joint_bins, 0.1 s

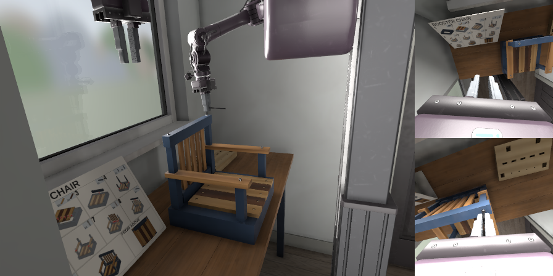R joints 99 51 -115 103 -72 5 -27, 445 -249 370, -8 2 -100, -21 -98 -1, 5. L joints 140 53 -122 122 -84 28 -42, 402 238 575, 0 0 -100, -24 -97 0, 20. Torso joints 948. Base. Camera 12 694 546, 41 -87 -29, -91 -41 -7

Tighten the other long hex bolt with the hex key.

128 128 128 128 128 128 128 33 128 128 128 128 128 128 128 47 128 128 128 128
